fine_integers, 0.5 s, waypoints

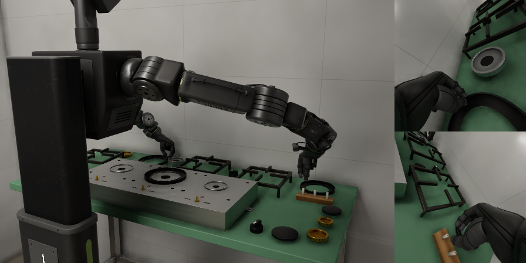R 485 -538 84, 0 0 -100, 87 50 0, 18, tips 13 24 104, 20 55 105, 5 55 105, -8 34 55, -18 33 50. L 631 119 23, 0 0 -100, -64 77 0, 0, tips 13 -36 103, 20 -44 105, 5 -44 104, -8 -33 50, -18 -33 45. Base. Camera -738 -784 521, 86 47 -22, 48 -88 -1
48514,-53822,8434,15703,27200,-3,1798,1280,2421,10447,1957,5476,10493,549,5482,10479,-841,3355,5542,-1808,3270,5011,63081,11886,2345,-10680,29524,-3,0,1331,-3604,10346,1965,-4440,10507,529,-4357,10412,-846,-3333,5006,-1801,-3323,4498,0,0,0

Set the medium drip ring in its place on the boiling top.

48491,-53819,8438,15702,27198,1,1791,1279,2369,10405,1955,5482,10492,547,5488,10476,-843,3359,5557,-1759,3250,4953,55221,10438,9699,-8033,30359,430,0,1817,-7152,7936,1423,-2398,9311,329,-2656,9311,-844,-3503,4699,-1820,-3481,4303,3,0,1
